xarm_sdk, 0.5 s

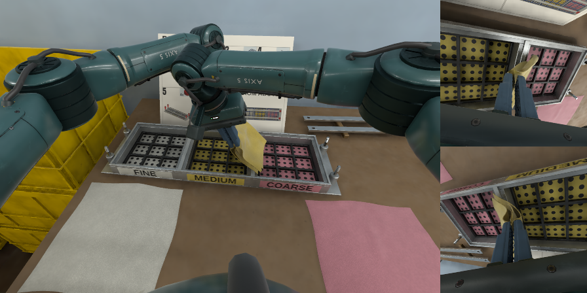R 501 14 120, 15 -37 -92, 8 93 -36, 4. L 597 10 121, -2 -37 -93, -3 -93 37, 6. Base. Head 6 43. Camera 112 8 464, 73 7 -68, 10 -100 0
right.set_servo_cartesian([500.7, 14.1, 120.2, -158.7, 9.6, 178.8])
right.set_gripper_position(30)
left.set_servo_cartesian([597.0, 9.7, 121.2, 158.1, 0.3, -2.2])
left.set_gripper_position(47)
base.move(0.0, 0.0, 0.0)
head.move(5.6, 43.0)

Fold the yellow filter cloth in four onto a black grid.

right.set_servo_cartesian([503.9, 27.0, 118.1, -158.7, 9.6, 178.7])
right.set_gripper_position(49)
left.set_servo_cartesian([600.4, 22.5, 119.0, 158.6, 0.4, -2.2])
left.set_gripper_position(54)
base.move(0.0, 0.1, 0.0)
